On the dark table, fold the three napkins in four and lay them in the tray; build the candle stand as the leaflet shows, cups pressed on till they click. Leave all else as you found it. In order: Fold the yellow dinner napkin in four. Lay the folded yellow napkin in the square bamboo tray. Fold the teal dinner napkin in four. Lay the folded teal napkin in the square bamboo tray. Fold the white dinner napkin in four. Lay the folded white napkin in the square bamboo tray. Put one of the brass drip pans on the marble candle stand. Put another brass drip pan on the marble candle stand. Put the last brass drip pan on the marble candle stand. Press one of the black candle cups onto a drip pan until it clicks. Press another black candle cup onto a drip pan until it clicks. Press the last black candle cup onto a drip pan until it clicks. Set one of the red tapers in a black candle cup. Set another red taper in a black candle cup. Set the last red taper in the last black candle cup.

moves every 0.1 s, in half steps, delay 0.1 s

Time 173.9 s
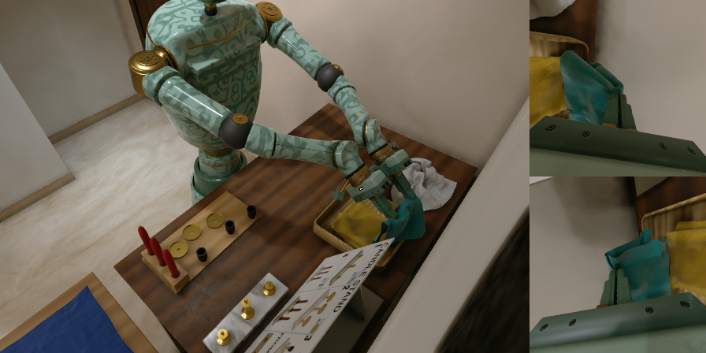C546 R584684386562554443460584536002e479636422 L598683401552554434540416462002e553648507

R478524520504502504500 L482526522504500504500
R478524520505500506500 L481526523504500504500
R476526522507500507500 L479526525505500506500
R476524522507500507500 L478524523507500507500
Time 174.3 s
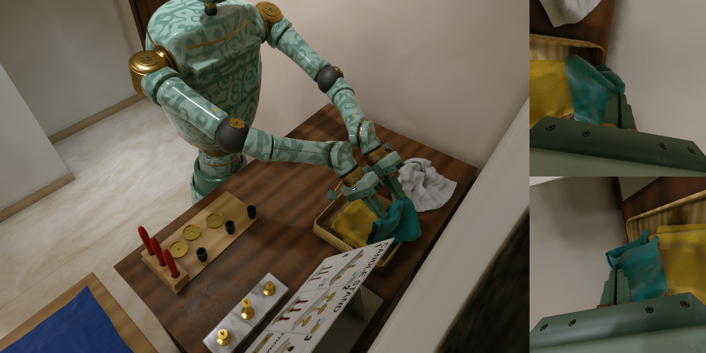C546 R579689390560558445457581540002e477637419 L594689405550558436543419460002e554652512

R476524522507500507500 L478526523508498509500
R478524523507500507500 L479524525508498509500
R478524523508500509500 L479522525508500509500
R478520523508500509500 L479520522507500507500
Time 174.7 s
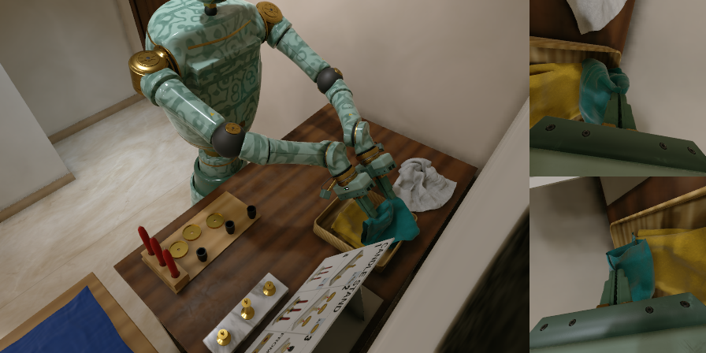C546 R575695395557564449453577544002e474639416 L589694410546565440548425456002e555655515

R482512516507500507500 L484514518507500505500
R490506509 L488508511506500503500
R494502505 L494504505503500503500
hold
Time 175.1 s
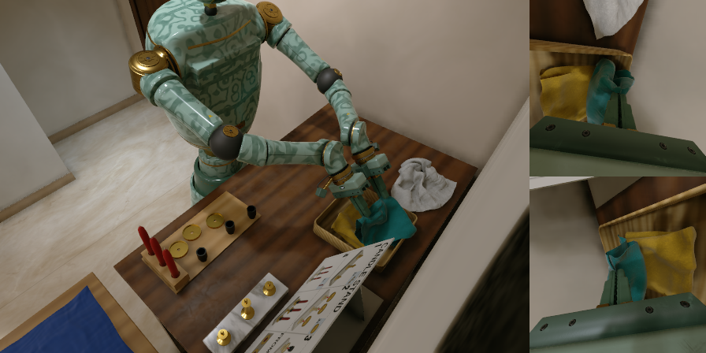C546 R572698398554569451450573547002e473640415 L586697413544569442551428452002e555657517

hold
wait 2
R496504501503502503500 L496502504501500501500
R491508505504502504500 L493506507503500503500
R483514511505500506500 L485514511505500506500
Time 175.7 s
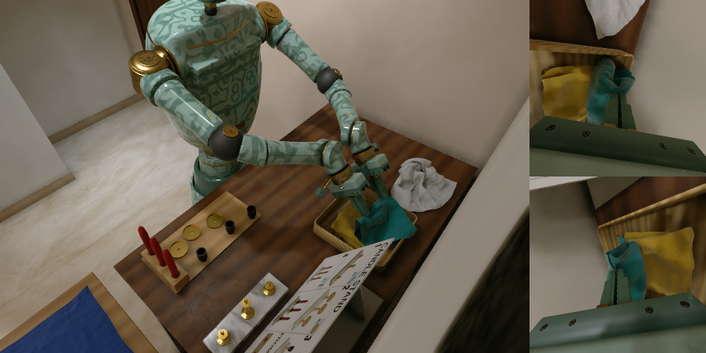C546 R571698398553569451449572548002e473640415 L586698414543570443551429452002e555657517

R477520513508500509500 L478520515508500509500
R474524516509500510500e495500494 L475524517509500510500
R474526519509500510500 L475526517509500510500
R474526519509500510500 L474526519509500510500
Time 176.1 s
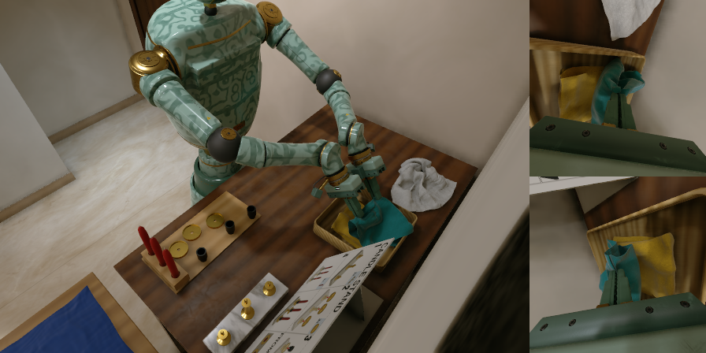C546 R567702401549575455445566551002e471641414 L582702416539575446555435448002e555658518

R474526519509500510500 L474526519509500510500
R475524517508500509500 L474526519508500509500
R474524519507500510500 L474526519508500509500
R474526519507500510500 L474526519508500509500
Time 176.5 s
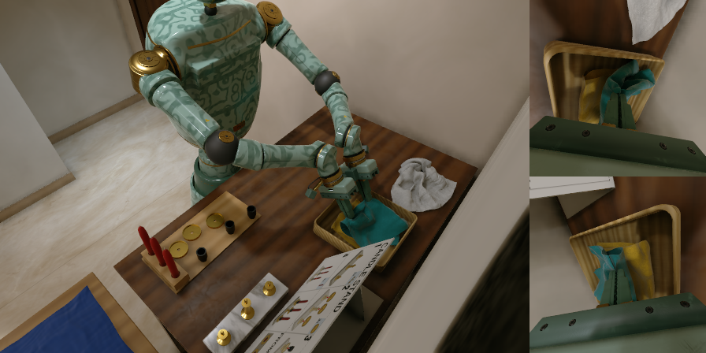C546 R562708405544581461441559555002e470643413 L576708420533581451560442444002e553661519

R475526517508500509500 L475526517507500507500
R475526517507500507500 L475526517507500507500
R478522517505500506500 L478524517507500507500
R482516513504500504500 L482516513
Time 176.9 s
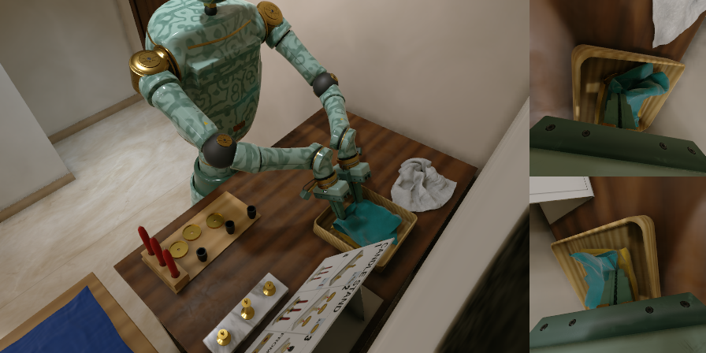C546 R556714409538586465437552558002e468645412 L571714424528585456563449441002e552663520

R488510508503500503500 L490510509504500502500
R494504505
L499500501
hold
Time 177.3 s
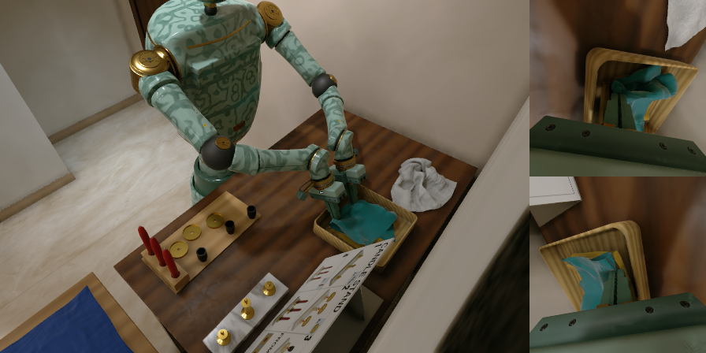C546 R554717411536587467436549559002e467646412 L569716426526587459564452440002e552664521

hold
hold
hold
R499498499
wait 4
R500498500500500500512 L499498501500500500512
hold
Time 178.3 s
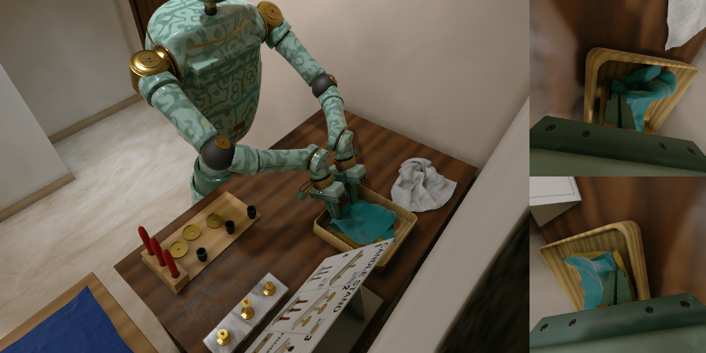C546 R554717410536587467436549559002e467646412 L568716426526587458564452440004e552664521

L500500500
hold
hold
hold
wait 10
